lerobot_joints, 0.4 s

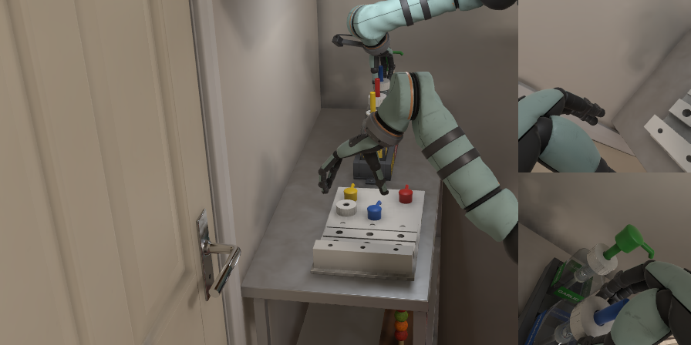R joints 86 31 -96 34 115 -114 160, 612 -321 153, 0 0 -100, -18 -98 0, 35, tips 12 15 105, 20 63 105, 6 63 105. L joints 28 27 2 115 66 -127 65, 491 293 190, 0 1 -100, -100 -9 0, 81, tips 13 10 103, 18 -89 104, 3 -89 105. Torso joints 338. Base. Camera 121 1466 828, 38 -81 -44, -92 -39 -7
{"right_j1.pos": 85.6, "right_j2.pos": 31.0, "right_j3.pos": -96.4, "right_j4.pos": 34.5, "right_j5.pos": 115.3, "right_j6.pos": -114.0, "right_j7.pos": 159.7, "right_grip.pos": 44, "right_thumb_x.pos": 12.0, "right_thumb_y.pos": 14.8, "right_thumb_z.pos": 104.5, "right_index_x.pos": 20.0, "right_index_y.pos": 63.0, "right_index_z.pos": 105.2, "right_middle_x.pos": 5.7, "right_middle_y.pos": 62.6, "right_middle_z.pos": 104.9, "left_j1.pos": 27.5, "left_j2.pos": 27.2, "left_j3.pos": 1.9, "left_j4.pos": 114.8, "left_j5.pos": 65.9, "left_j6.pos": -127.3, "left_j7.pos": 64.7, "left_grip.pos": 100, "left_thumb_x.pos": 12.8, "left_thumb_y.pos": 10.3, "left_thumb_z.pos": 103.3, "left_index_x.pos": 17.8, "left_index_y.pos": -89.0, "left_index_z.pos": 104.3, "left_middle_x.pos": 3.4, "left_middle_y.pos": -89.5, "left_middle_z.pos": 105.3, "t1.pos": 337.7, "forward.pos": 0.0, "left.pos": 0.0, "turn_left.pos": 0.0}

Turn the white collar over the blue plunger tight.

{"right_j1.pos": 85.5, "right_j2.pos": 30.2, "right_j3.pos": -96.3, "right_j4.pos": 33.3, "right_j5.pos": 115.9, "right_j6.pos": -114.8, "right_j7.pos": 160.5, "right_grip.pos": 25, "right_thumb_x.pos": 14.3, "right_thumb_y.pos": 29.3, "right_thumb_z.pos": 101.5, "right_index_x.pos": 19.0, "right_index_y.pos": 55.5, "right_index_z.pos": 104.0, "right_middle_x.pos": 5.4, "right_middle_y.pos": 56.0, "right_middle_z.pos": 103.7, "left_j1.pos": 27.5, "left_j2.pos": 27.2, "left_j3.pos": 1.9, "left_j4.pos": 114.8, "left_j5.pos": 65.9, "left_j6.pos": -127.2, "left_j7.pos": 64.6, "left_grip.pos": 100, "left_thumb_x.pos": 12.8, "left_thumb_y.pos": 10.3, "left_thumb_z.pos": 103.3, "left_index_x.pos": 17.8, "left_index_y.pos": -89.0, "left_index_z.pos": 104.3, "left_middle_x.pos": 3.4, "left_middle_y.pos": -89.5, "left_middle_z.pos": 105.3, "t1.pos": 337.8, "forward.pos": 0.0, "left.pos": 0.0, "turn_left.pos": 0.0}
